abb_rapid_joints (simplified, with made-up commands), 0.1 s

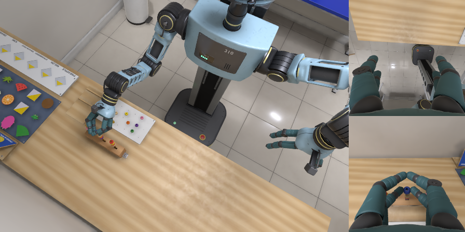R joints 15 12 4 118 9 -76 94, 596 -299 203, 84 -4 -54, -5 -100 0, 0, tips 19 -7 130, 19 7 130, -19 15 131, -19 -15 131. L joints 164 52 -137 89 128 -110 116, 405 342 455, 0 0 -100, 0 -100 0, 112, tips 19 66 131, 19 -66 131, -19 -66 131, -19 66 131. Torso joints 707. Base. Camera 716 68 1078, -36 -12 -93, -47 88 6
T_ROB_R: MoveAbsJ [15.2,11.5,4.1,117.7,9.1,-76.1,93.8], v10, fine, tool0;
T_ROB_R: g_MoveTo 0.0;
T_ROB_R: Set_thumb [18.6,-6.8,130.3];
T_ROB_R: Set_index [18.6,6.5,130.4];
T_ROB_R: Set_middle [-18.6,14.7,131.0];
T_ROB_R: Set_ring [-18.6,-14.5,131.1];
T_ROB_L: MoveAbsJ [164.3,52.4,-136.6,89.0,128.2,-109.8,115.5], v10, fine, tool0;
T_ROB_L: g_MoveTo 111.7;
T_ROB_L: Set_thumb [18.6,66.1,131.0];
T_ROB_L: Set_index [18.6,-66.1,131.0];
T_ROB_L: Set_middle [-18.6,-66.1,131.0];
T_ROB_L: Set_ring [-18.6,66.1,131.0];
Set_torso [707.4];
Set_base [0.0,0.0,0.0];

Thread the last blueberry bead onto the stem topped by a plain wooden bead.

T_ROB_R: MoveAbsJ [13.1,11.1,4.2,116.8,8.7,-73.0,93.6], v100, fine, tool0;
T_ROB_R: Set_thumb [18.6,-5.1,129.5];
T_ROB_R: Set_index [18.6,3.4,128.6];
T_ROB_R: Set_middle [-18.6,9.0,128.6];
T_ROB_R: Set_ring [-18.6,-10.2,129.0];
Set_base [-0.1,0.0,0.0];
